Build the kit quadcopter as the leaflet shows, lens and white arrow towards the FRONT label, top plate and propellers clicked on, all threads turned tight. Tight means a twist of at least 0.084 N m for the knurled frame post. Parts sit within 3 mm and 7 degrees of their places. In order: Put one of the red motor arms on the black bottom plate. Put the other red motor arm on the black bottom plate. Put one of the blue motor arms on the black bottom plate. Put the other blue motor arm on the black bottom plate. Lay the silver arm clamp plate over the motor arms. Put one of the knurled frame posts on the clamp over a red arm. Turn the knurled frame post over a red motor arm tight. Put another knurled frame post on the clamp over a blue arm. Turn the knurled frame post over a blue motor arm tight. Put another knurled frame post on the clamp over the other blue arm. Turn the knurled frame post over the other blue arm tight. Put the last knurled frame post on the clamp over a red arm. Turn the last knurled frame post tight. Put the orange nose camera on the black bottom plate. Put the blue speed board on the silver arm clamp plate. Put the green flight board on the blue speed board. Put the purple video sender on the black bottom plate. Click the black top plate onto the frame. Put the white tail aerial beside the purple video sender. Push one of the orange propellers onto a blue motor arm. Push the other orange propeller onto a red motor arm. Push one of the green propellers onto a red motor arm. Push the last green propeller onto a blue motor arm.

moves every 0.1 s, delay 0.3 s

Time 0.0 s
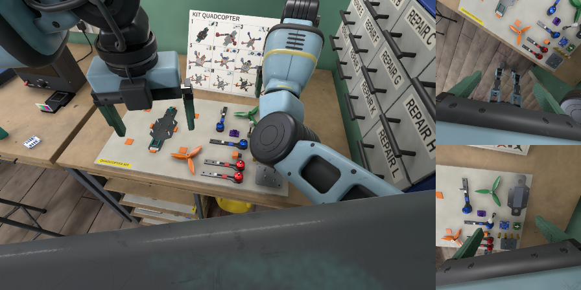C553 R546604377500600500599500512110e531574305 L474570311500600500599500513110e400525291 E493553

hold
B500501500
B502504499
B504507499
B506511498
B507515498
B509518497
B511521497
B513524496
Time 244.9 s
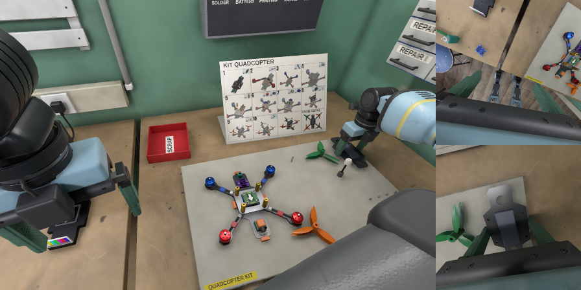C543 R618632382500600500597500525078e618564305 L457571284500600500590500543110e391546255 E475543

R473461486
R464469480
R457479477
R454486476
R453492475
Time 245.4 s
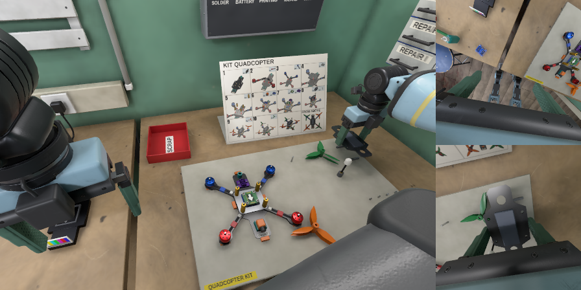C543 R607613376501600501597499524078e625557300 L457571284500600500590500543110e391546255 E475543

R452496474
R452499474
R452500474e495501506
R452500475
R451500475
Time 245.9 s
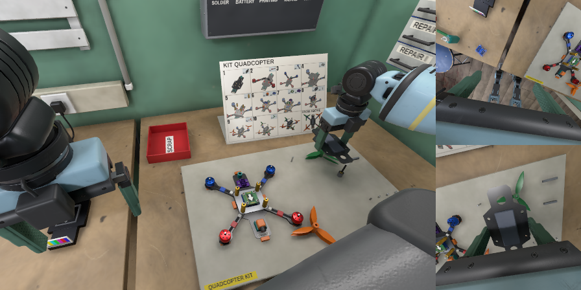C543 R582609362501600500597499524078e626556299 L457571284500600500590500543110e391546255 E475543

R452501474499500501500
R453501474
R452501475
R452502475
R453505475
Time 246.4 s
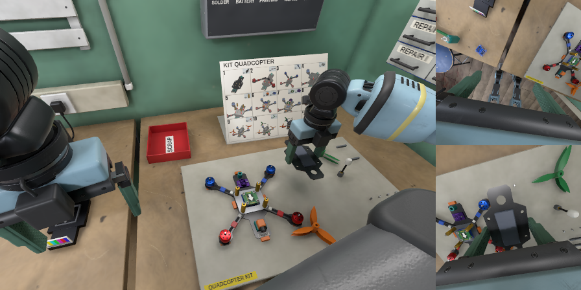C543 R557609348500600500597500524078e620560305 L457571283500600500590500543110e391546255 E475543

R454508475
R456513476
R461518479e471516512
R475521487
R488518494
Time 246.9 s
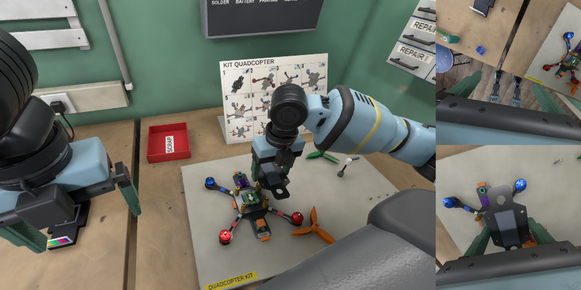C543 R531613335500600500597500524078e604570314 L457571283500600500590500543110e391546255 E475543

R497511498500500501500
R500504500
hold
hold
R500501500
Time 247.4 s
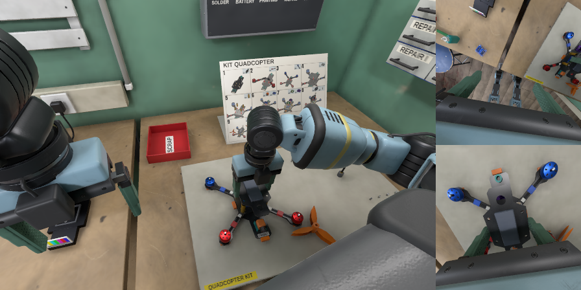C543 R524620331500600500597500524078e599574315 L457571284500600500590500543110e391546255 E475543

R500502499
R500504499
R500506500
R500506500
R500505500
R500503500
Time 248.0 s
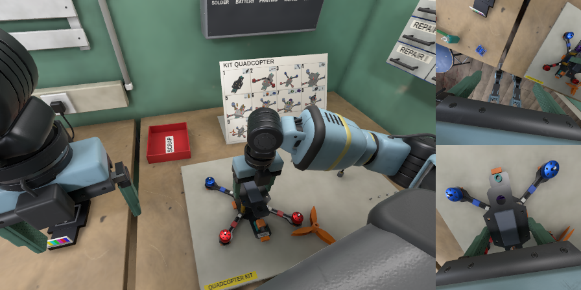C543 R524622331500600500597500524078e600575315 L457571284500600500590500543110e391546255 E475543

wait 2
R500503500
R500507500
R500510500
R500513500
R500514500
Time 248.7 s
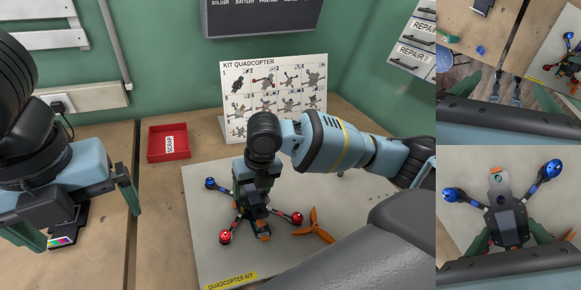C543 R524624332500600500597500524078e599575315 L457571284500600500590500543110e391546255 E475543

R500512500
R500509500
R500505500
R500501500
R500498500
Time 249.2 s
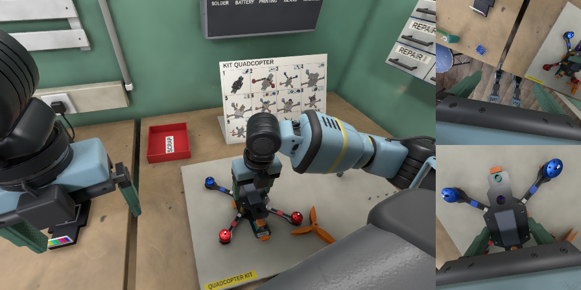C543 R524624332500600501597500524078e599576315 L457571284500600500590500543110e391546256 E475543

R500497500
hold
hold
hold
R500500500
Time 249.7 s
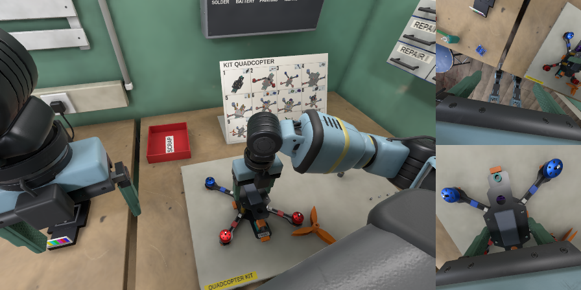C543 R525623331500600500597500524078e600575314 L457571283500600500590500543110e391546255 E475543

R500501500500500500510
R500501500500500500509
hold
hold
R500499500
R500491500
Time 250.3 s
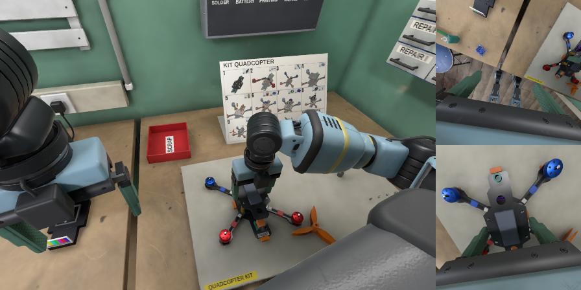C543 R524624331500600500597500524087e600576315 L457571284500600500590500543110e391546255 E475543

R502481500
R514472504
R527469509500501499460
R539475513500501500460
R547485515500501500460
R551492516500501500460
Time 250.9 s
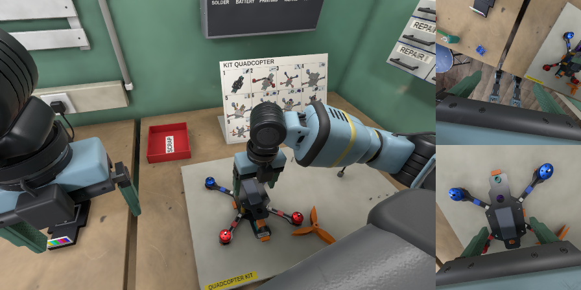C543 R529614333500600500597500524087e604570314 L457571284500600500590500543110e392546255 E475543

R551496517500500500472
R551498517
R551499516500501500500
R552500517
R552500517500501499500
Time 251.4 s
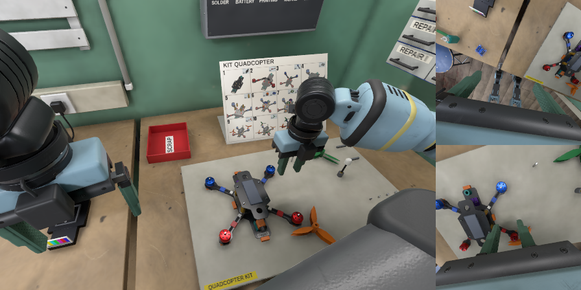C543 R554608341500600500597500523029e623559302 L457571284500600500590500543110e391546255 E475543

R551501517500501499500
R550502517
R550504516500501500500
R547505515
R535508511
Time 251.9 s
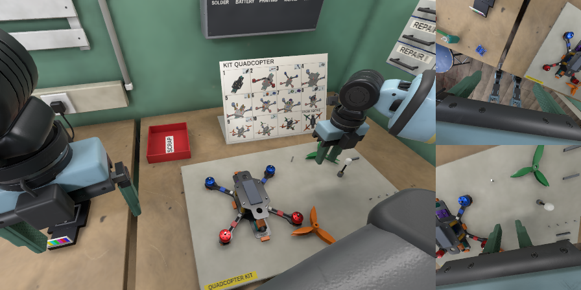C543 R581608350500600500598500521029e633549291 L457571284500600500590500543110e391546255 E475543

R522509507
R510506503
hold
hold
hold
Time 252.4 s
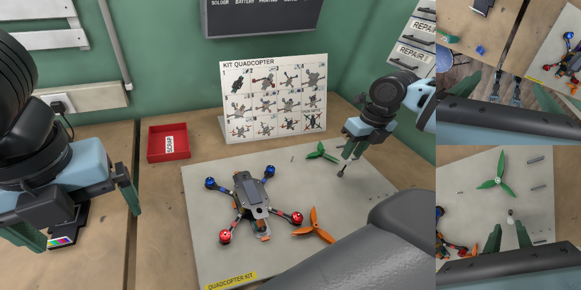C543 R600612356499600500598501521029e635546287 L457571283500600500590500543110e391546255 E475543

hold
R500506500
R500512500
R500515500
R500513500
R500511500
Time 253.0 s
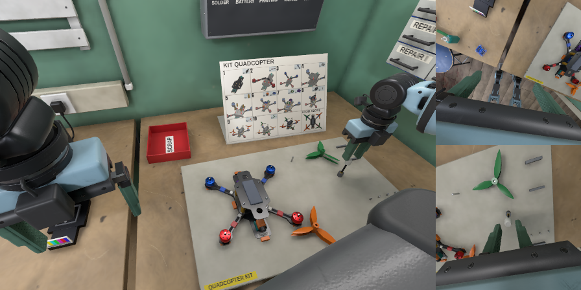C543 R600614356500600500598500521029e635547288 L457571284500600500590500543110e391546255 E475543

R500509500
R500505500
hold
R500500500
R500500500500501500470
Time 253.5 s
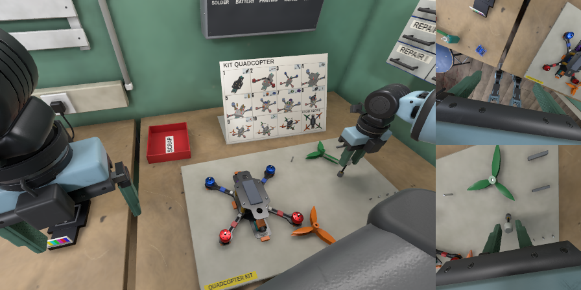C543 R600620356500600500598500521029e634548288 L457571284500600500590500543110e391546255 E475543

hold
R500500500500500500500
hold
hold
hold
hold
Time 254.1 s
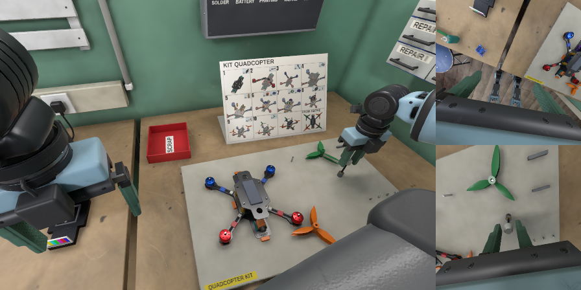C543 R600620356500600500598500520029e634548288 L457571284500600500590500543110e391546255 E475543

hold
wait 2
R500490500
R497479500
R482473500
R465474499500499500500
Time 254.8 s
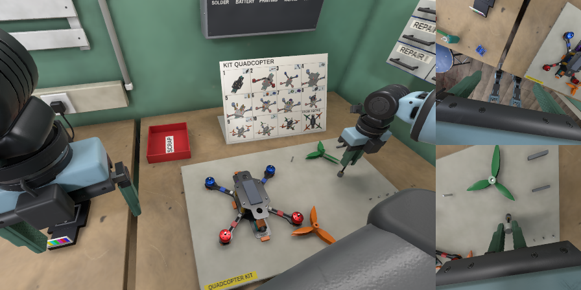C543 R600618356500600500598500520016e634548288 L457571283500600500590500543110e391546255 E475543

R453481499
R447489500e483518523
R444495499e478518527
R444497499500499500500e475517528
R444499499
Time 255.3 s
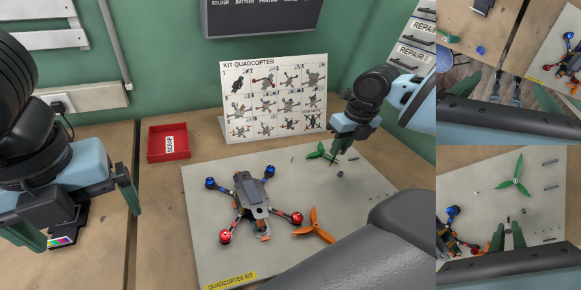C543 R582607355500600500598500521016e630553295 L457571284500600500590500543110e391546255 E475543

R444499499500499500500
R444500499
R444501499500499501500
R444500499500499501500
R444501499500499500500
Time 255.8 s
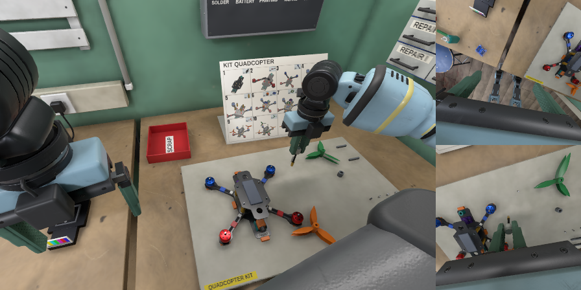C543 R552606355501600500597499522016e613562310 L457571283500600500590500543110e391546255 E475543

R446505499
R451510499
R467515499
R485517499500499500500
R497513500
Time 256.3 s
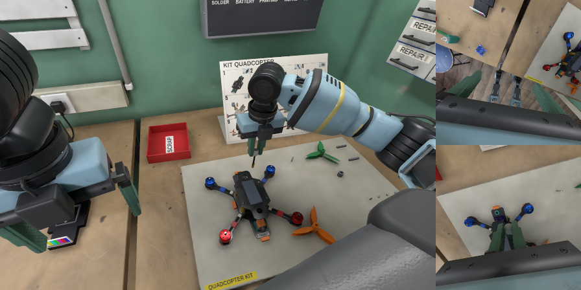C543 R523608355500600500597500523016e590570321 L457571283500600500590500543110e392546255 E475543

hold
R500500500
hold
R500500500
R500501501499500500500
R499502502498500500500
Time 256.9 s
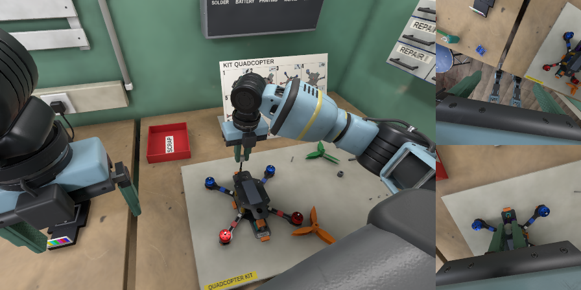C543 R519613354500600500597500524016e587572321 L457571284500600500590500543110e391546255 E475543

R499504502
R500506501
R501507500
R501506500e501499500
R500506500
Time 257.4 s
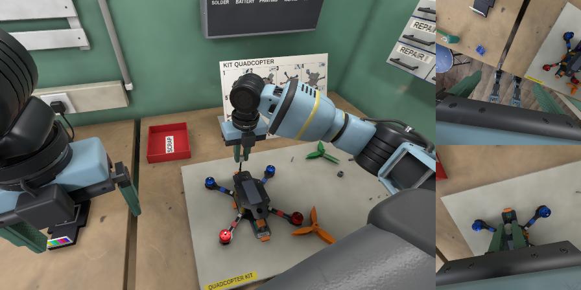C543 R518615355500600498597500524016e586573321 L457571283500600500590500543110e391546255 E475543

R500506500
R500507500
R500506500
hold
R500502500
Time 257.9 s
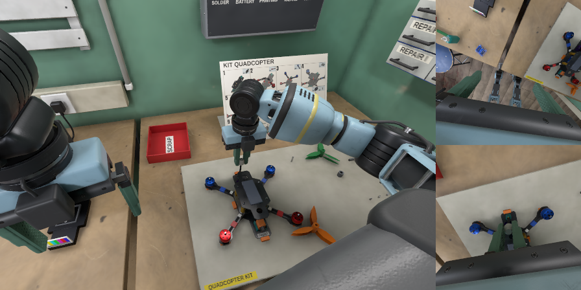C543 R519618355501600498597500524016e586573321 L457571284500600500590500543110e391546255 E475543

hold
hold
R500502500500500500510
hold
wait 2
R500495500
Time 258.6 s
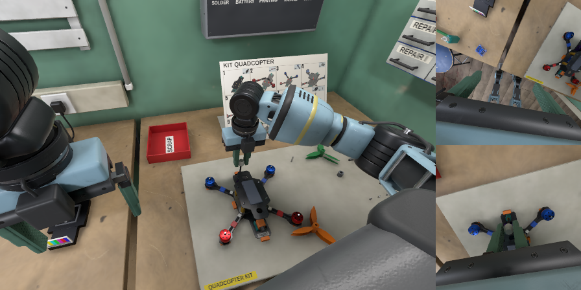C543 R519619355501600498597500524026e586574321 L457571284500600500590500543110e391546255 E475543

R500486500
R506479494
R517478482
R528483472
R535490466
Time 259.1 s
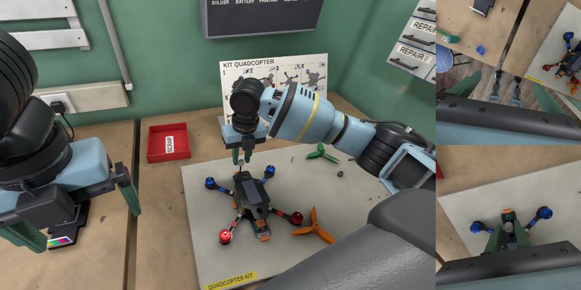C543 R520614354500600498597500524026e588572321 L457571283500600500590500543110e392546255 E475543

R538496463500501500500
R538499462e546486476
R538501462
R538502462500500500500
R537504462
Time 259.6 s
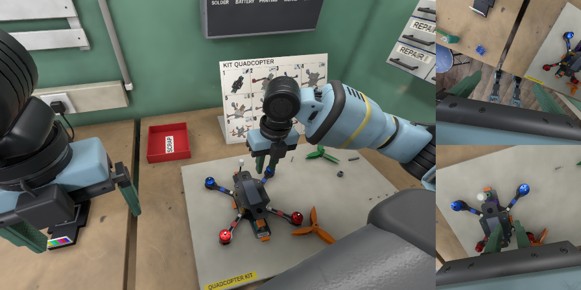C543 R537609337500600499597500524026e609567312 L457571284500600500590500543110e391546255 E475543

R537507463
R535515465
R531523469500500500500
R523526477
R512523488
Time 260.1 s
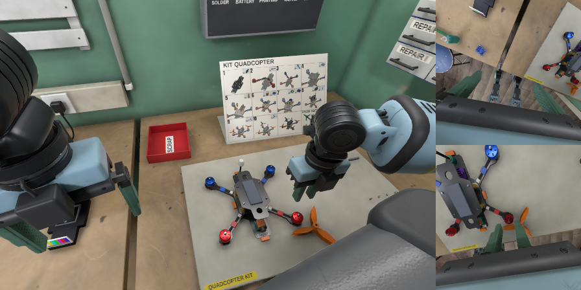C543 R557612317500600500597500523026e630554294 L457571284500600500590500543110e391546255 E475543

R504516496
hold
R500502500
hold
hold
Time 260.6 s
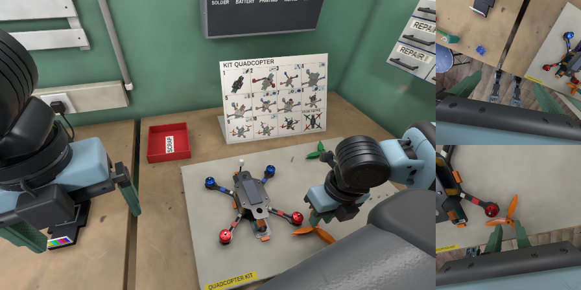C543 R563622310500600500597500523026e635548287 L457571283500600500590500543110e391546255 E475543

R500504500
R500509500
R500511500
R500510500
R500509500
R500508500
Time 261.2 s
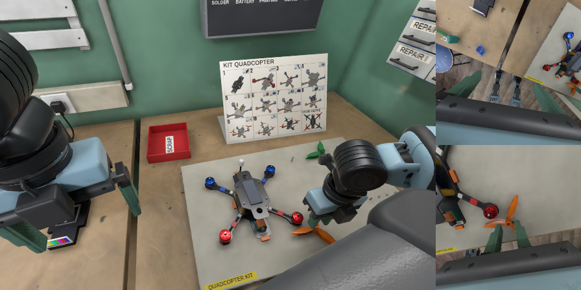C543 R563626310500600500597500523026e634550288 L457571283500600500590500543110e391546255 E475543

hold
hold
R501500500500500500474
hold
R500500500
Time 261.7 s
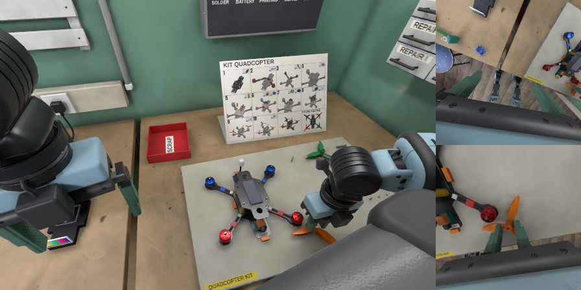C543 R563629310500600500597500523026e634551289 L457571284500600500590500543110e391546255 E475543

hold
hold
hold
R500493500
R499484502
